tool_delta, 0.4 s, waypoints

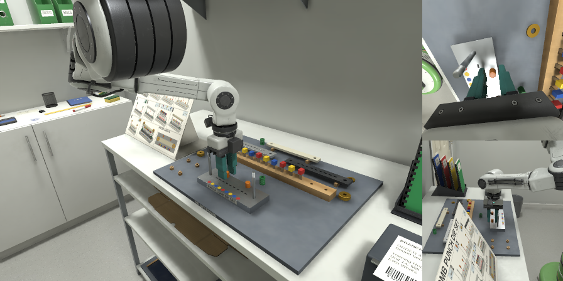R 18 394 670, 0 100 0, 76 0 65, 27. Base. Camera 443, -3 40 92, 100 7 0

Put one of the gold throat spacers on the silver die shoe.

R506510459500500481517
